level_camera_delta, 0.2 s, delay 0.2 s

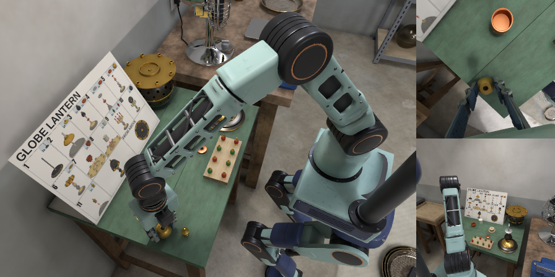R -125 759 277, 0 100 0, 75 0 67, 42. Camera 799, 0 79 61, 100 0 0

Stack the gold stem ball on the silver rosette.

R526450564500500500495
